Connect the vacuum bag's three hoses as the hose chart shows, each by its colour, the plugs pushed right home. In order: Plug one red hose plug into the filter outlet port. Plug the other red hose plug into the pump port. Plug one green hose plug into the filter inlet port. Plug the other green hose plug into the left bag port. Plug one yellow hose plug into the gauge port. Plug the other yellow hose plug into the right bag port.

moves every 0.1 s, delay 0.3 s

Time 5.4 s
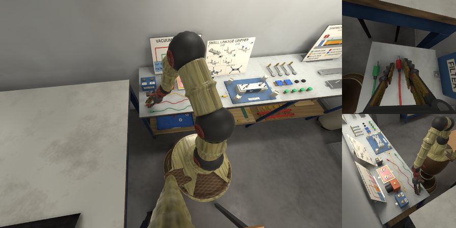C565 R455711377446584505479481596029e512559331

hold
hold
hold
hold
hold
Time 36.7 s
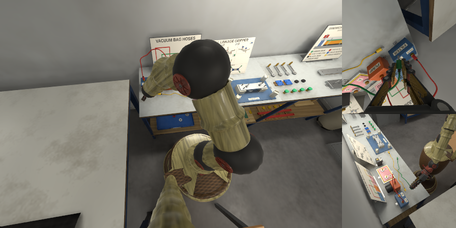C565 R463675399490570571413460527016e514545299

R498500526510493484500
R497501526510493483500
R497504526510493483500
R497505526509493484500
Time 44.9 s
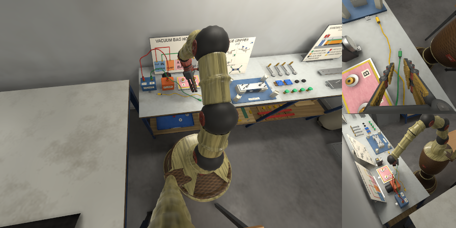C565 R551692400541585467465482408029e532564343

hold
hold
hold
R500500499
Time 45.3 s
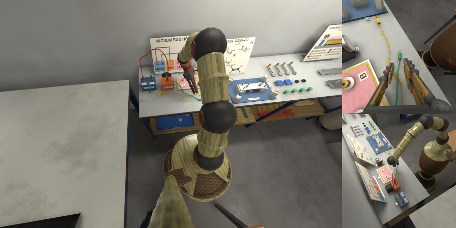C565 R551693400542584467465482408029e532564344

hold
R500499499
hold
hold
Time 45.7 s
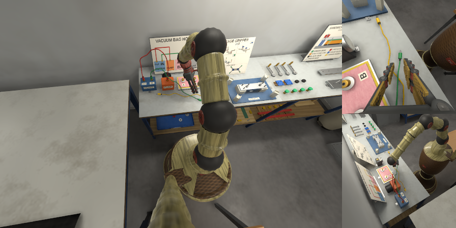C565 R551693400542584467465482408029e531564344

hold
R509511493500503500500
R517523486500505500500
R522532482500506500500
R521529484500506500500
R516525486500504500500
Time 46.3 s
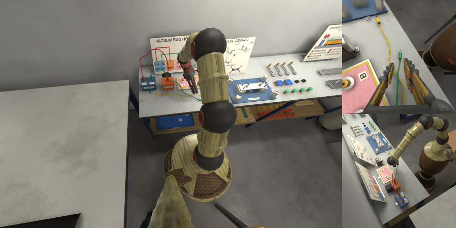C565 R554696399542584466463482409029e534566345

R511519489500502500500
R506512493501501500500
R504508495
hold
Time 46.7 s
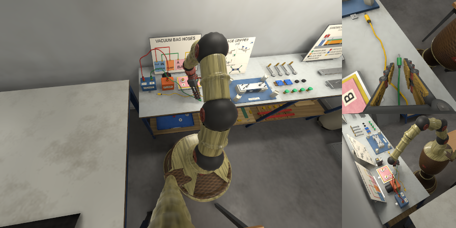C565 R560708392539584463457481412029e537570348

R501500498
hold
R500499499500500500470
hold
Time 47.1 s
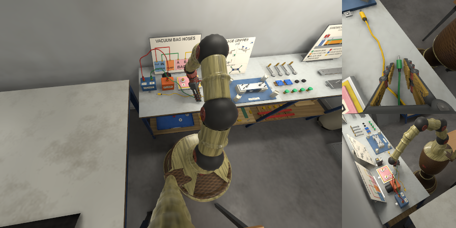C565 R562712391539584463456482412029e538571349

hold
hold
hold
hold
hold
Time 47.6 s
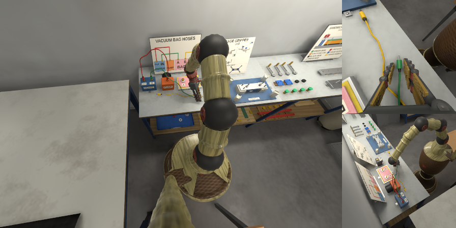C565 R562712391539584463456482412024e538571349

hold
hold
hold
hold
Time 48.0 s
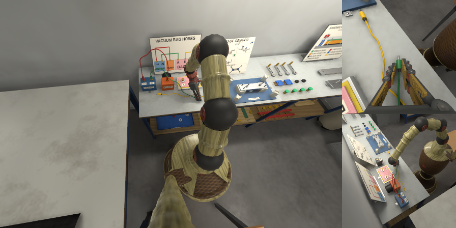C565 R562712391539584463456482412017e538571349

hold
hold
hold
R499497498
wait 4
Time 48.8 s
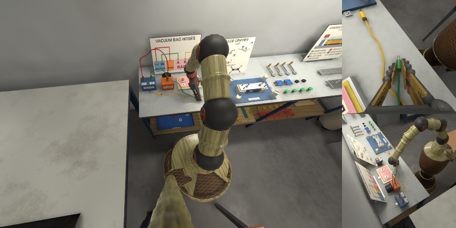C565 R562711391539584463456482412016e537571348

R499485500504501501500
R498472500508503502500
R498468499513505504500
R498476497515507505500
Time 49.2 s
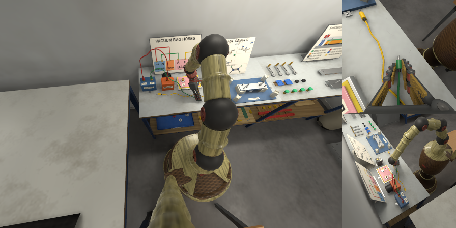C565 R562710390539585464456483412016e538570347

R497482500516507506500
R495484502517507506500
R493485502517507506500
R492484502518507506500
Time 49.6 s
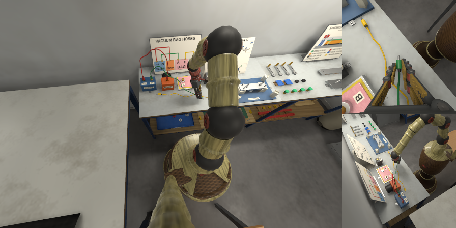C565 R561700392531593480450498414016e540557335

R491484503518506506500
R489485503518506506500
R487487505517506506500
R485488506517507507500
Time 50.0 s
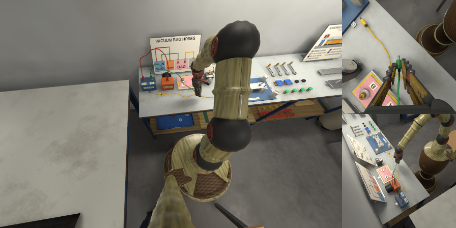C565 R558694393522597501441514420016e541548322

R484490508517507507500e498492481
R482490510517506507500e497494483
R478490512517506508500
R475490514516507509500
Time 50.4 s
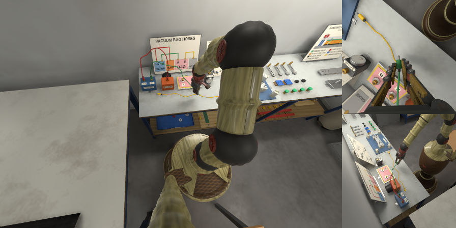C565 R552690396515596523432527432016e541544311

R473491517515507511500
R473491520515506512500
R476493523514505514500
R479495524513505514500
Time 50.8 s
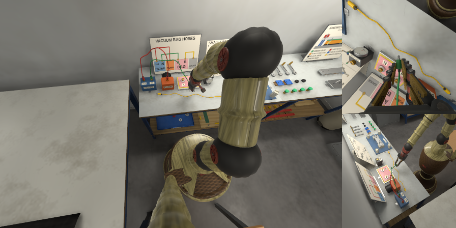C565 R542686402508590542423532445016e540544305

R484498525512505515500
R488500524513504515500
R493502523513503516500
R495503521513503515500
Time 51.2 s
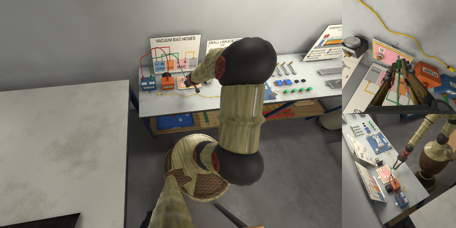C565 R534685413496581558413526457016e540547305

R497503520512504515500
R499504519512504515500
R500504519512504516500
R500505519512504515500
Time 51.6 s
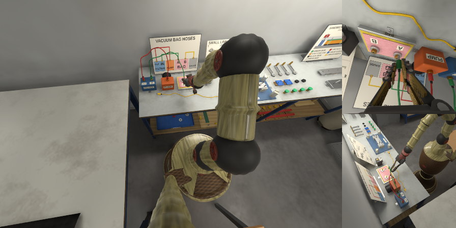C565 R531686421483568572407514465016e542551314

R499506523508503510500
R499505526504502504500
R499503519
hold
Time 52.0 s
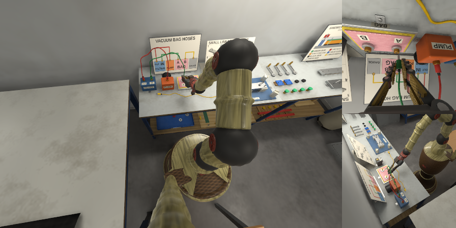C565 R530689430475552581404500471016e544560323

R500498498501500500500
hold
R501499499
hold
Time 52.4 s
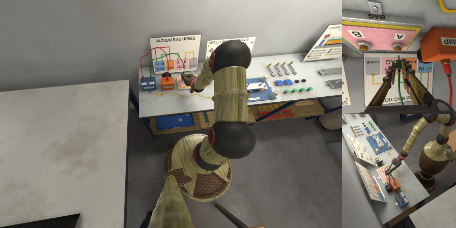C565 R530690434475551582404500472016e544562326

hold
R500498499
hold
R500499499
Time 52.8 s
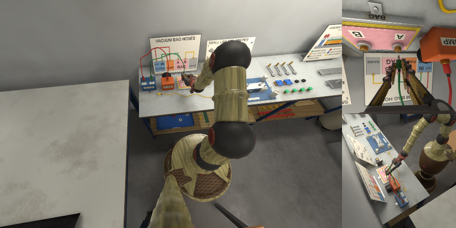C565 R530690435475551582404500471016e544562327

R501503500
R501506501
R501506500
R501505499
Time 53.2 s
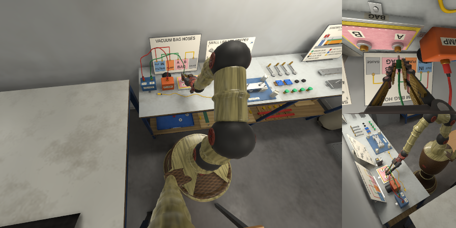C565 R530691435475551582404500471016e544563327

R500504498
R500505498
R500506499
R500507499499500499500
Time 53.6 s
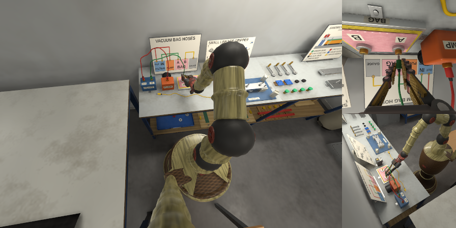C565 R530694435475551582404500471016e544565329

R500508498
R500510497
R500512497498500500500
R499511496497500500500
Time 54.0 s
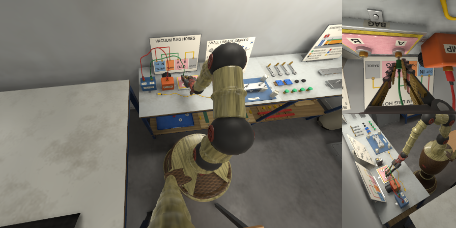C565 R530696435476551582404500471016e544567331

R499512496496500499500
R499513495
R499511496496500500500
R500505496498500500500
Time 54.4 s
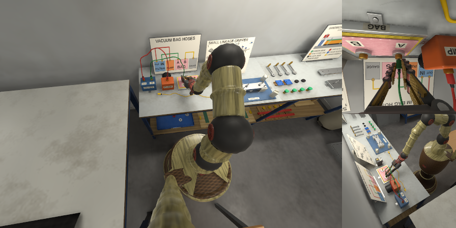C565 R530698436476551582404500472016e544568333

R500499498500500500500
R500496499502500500500
hold
R500495500
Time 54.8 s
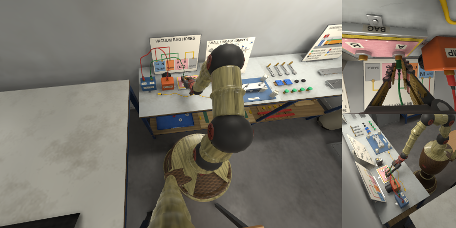C565 R530698435476551582404500472016e544568332

hold
hold
R500495499501500501513
hold
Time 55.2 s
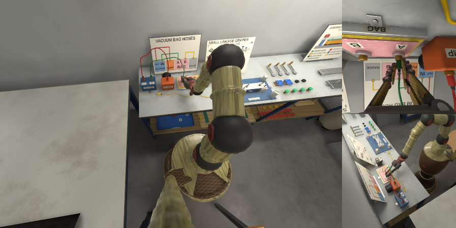C565 R530698435476551582404500472016e544568331

hold
hold
hold
R500499498
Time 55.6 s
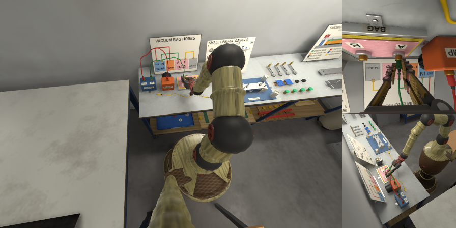C565 R530698434476551582404500472016e545568331

hold
hold
R504495490500499498500
R512484475501497496500e506486480
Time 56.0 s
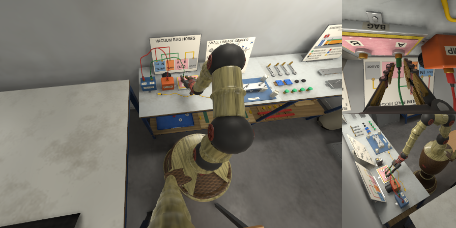C565 R530697435475550583404500472029e545568331

R520478466502495492500e510480471
R525479467502492488500e512482472
R527486474501491484500
R530493480500491482500
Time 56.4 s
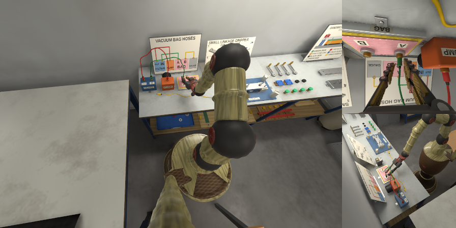C565 R534693427475551583405505468029e547563324

R530496484498492481500
R530497487497493481500
R529497489495495481500
R528498489494496481500
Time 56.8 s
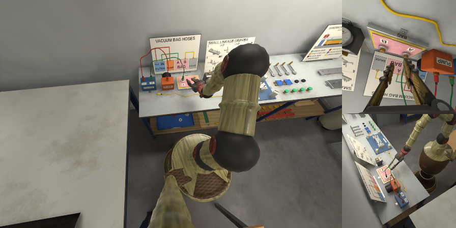C565 R545689419478556580414527457029e551557316

R525498491492496482500
R524499492491496482500
R523499494490496482500
R522498494490497482500
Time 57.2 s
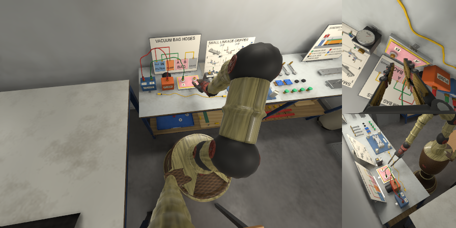C565 R556689415488567573426543448029e552553310

R521498494489497483500
R520499493488497484500
R520498494487497484500
R520499494487497484500
